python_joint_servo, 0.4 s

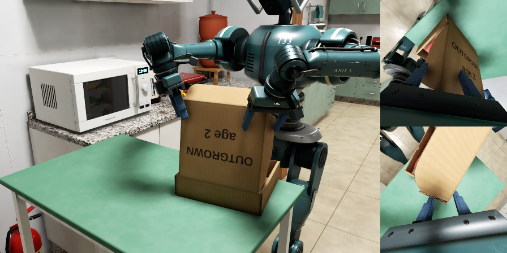R joints 89 19 -78 70 104 -96 -99, 509 -40 258, -20 25 -95, 48 87 13, 45. L joints 96 53 -93 96 124 -84 93, 433 184 253, -24 -45 -86, 79 -61 9, 76. Torso joints 487. Base. Camera 1154 627 528, -68 -66 -32, -70 71 0
right.servo_j([1.557, 0.325, -1.366, 1.225, 1.811, -1.677, -1.723])
right.gripper.move(0.045)
left.servo_j([1.681, 0.931, -1.626, 1.678, 2.158, -1.467, 1.617])
left.gripper.move(0.076)
torso.move(0.487)
base.move(0.000, 0.000, 0.000)

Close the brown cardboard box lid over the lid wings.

right.servo_j([1.526, 0.392, -1.348, 1.375, 1.793, -1.609, -1.673])
left.servo_j([1.684, 0.939, -1.635, 1.763, 2.129, -1.390, 1.650])
